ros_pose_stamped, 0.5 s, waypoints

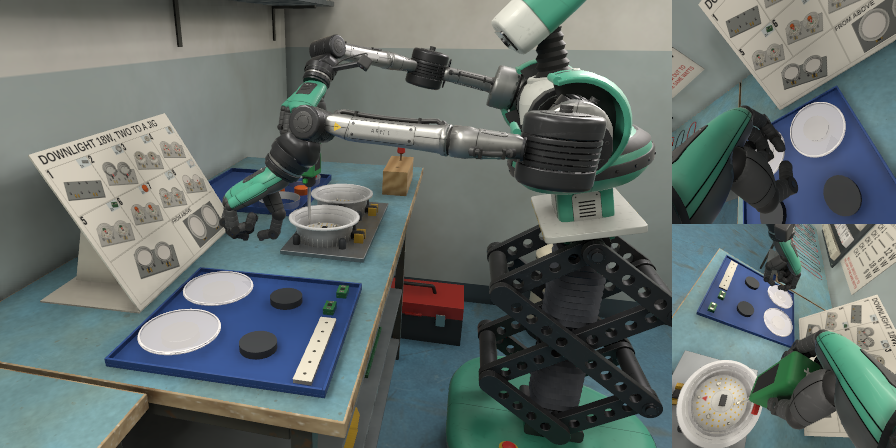R 571 170 994, -2 2 -100, 27 96 2, 36, tips 14 22 124, 21 72 125, 4 74 126, -12 62 120, -27 68 109. L 575 477 904, -1 0 -100, -98 -18 1, 4, tips 17 -33 106, 18 -61 108, 7 -43 74, -10 -40 66, -21 -39 60. Base. Camera 263 1178 1229, 22 -91 -36, -97 -24 0
right_pose: {position: {x: 0.5706, y: 0.1697, z: 0.9939}, orientation: {x: -0.136, y: -0.991, z: -0.010, w: 0.010}}
right_gripper: {position: 0.0356}
right_thumb: {thumb_x: 0.0141, thumb_y: 0.0222, thumb_z: 0.1242}
right_index: {index_x: 0.0211, index_y: 0.0720, index_z: 0.1253}
right_middle: {middle_x: 0.0044, middle_y: 0.0737, middle_z: 0.1256}
right_ring: {ring_x: -0.0120, ring_y: 0.0622, ring_z: 0.1201}
right_little: {little_x: -0.0274, little_y: 0.0676, little_z: 0.1093}
left_pose: {position: {x: 0.5750, y: 0.4774, z: 0.9035}, orientation: {x: 0.768, y: -0.641, z: -0.001, w: 0.003}}
left_gripper: {position: 0.0042}
left_thumb: {thumb_x: 0.0174, thumb_y: -0.0329, thumb_z: 0.1064}
left_index: {index_x: 0.0179, index_y: -0.0611, index_z: 0.1082}
left_middle: {middle_x: 0.0066, middle_y: -0.0431, middle_z: 0.0739}
left_ring: {ring_x: -0.0097, ring_y: -0.0403, ring_z: 0.0657}
left_little: {little_x: -0.0211, little_y: -0.0387, little_z: 0.0595}
base: {forward: 0.0000, left: 0.0000, turn_left: 0.000}

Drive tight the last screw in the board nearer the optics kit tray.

right_pose: {position: {x: 0.5464, y: 0.1873, z: 0.9977}, orientation: {x: -0.304, y: -0.953, z: -0.011, w: 0.009}}
right_gripper: {position: 0.0204}
right_thumb: {thumb_x: 0.0201, thumb_y: 0.0662, thumb_z: 0.1042}
right_index: {index_x: 0.0199, index_y: 0.0433, index_z: 0.1152}
right_middle: {middle_x: 0.0045, middle_y: 0.0559, middle_z: 0.1196}
right_ring: {ring_x: -0.0113, ring_y: 0.0595, ring_z: 0.1191}
right_little: {little_x: -0.0273, little_y: 0.0674, little_z: 0.1093}
left_pose: {position: {x: 0.5744, y: 0.4772, z: 0.9040}, orientation: {x: 0.768, y: -0.641, z: -0.001, w: 0.002}}
left_thumb: {thumb_x: 0.0174, thumb_y: -0.0330, thumb_z: 0.1064}
left_index: {index_x: 0.0178, index_y: -0.0608, index_z: 0.1081}
left_middle: {middle_x: 0.0066, middle_y: -0.0432, middle_z: 0.0741}
left_ring: {ring_x: -0.0098, ring_y: -0.0402, ring_z: 0.0657}
left_little: {little_x: -0.0208, little_y: -0.0387, little_z: 0.0596}
